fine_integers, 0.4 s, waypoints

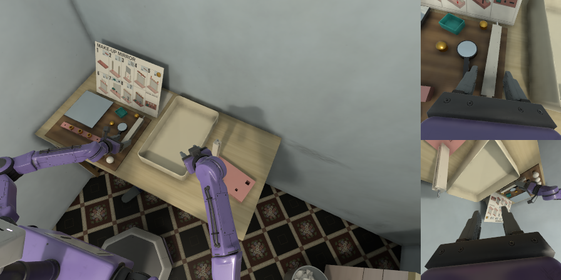R 550 -231 1127, 45 54 -71, -77 64 1, 46. L 609 176 833, 70 -7 -71, -11 -99 0, 58. Base. Camera 236 -387 1935, 43 11 -89, 33 -94 4
54971,-23098,112675,-10134,21791,4232,4598,60851,17619,83301,28663,-1530,11799,5786,0,0,0

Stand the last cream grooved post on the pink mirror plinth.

55035,-23006,112607,-10121,21815,4233,4598,61483,17629,81501,28635,-1591,11835,5786,0,0,0
